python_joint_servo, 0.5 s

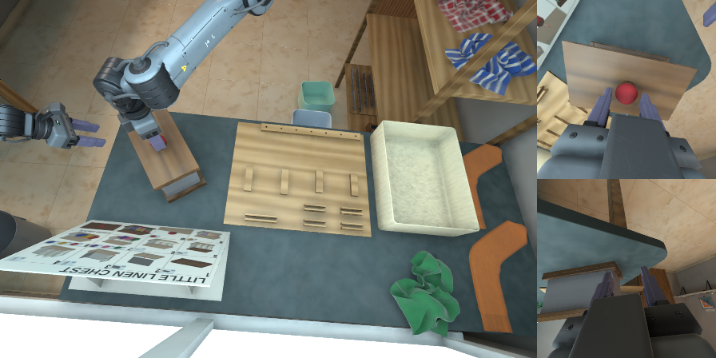R joints -32 33 -14 80 -53 -9 139, 62 -226 91, -9 61 -78, -99 -15 -1, 50. L joints 9 7 -65 86 -61 -77 44, 195 -49 179, 0 0 -100, -99 -15 0, 50. Torso joints 717. Base. Camera 637 55 796, -32 21 -92, 39 92 7
right.servo_j([-0.564, 0.573, -0.252, 1.396, -0.921, -0.163, 2.419])
right.gripper.move(0.050)
left.servo_j([0.161, 0.123, -1.131, 1.505, -1.069, -1.346, 0.766])
left.gripper.move(0.050)
torso.move(0.717)
base.move(0.000, 0.000, 0.000)

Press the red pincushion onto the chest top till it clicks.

left.servo_j([0.107, 0.099, -1.046, 1.540, -1.155, -1.418, 0.776])
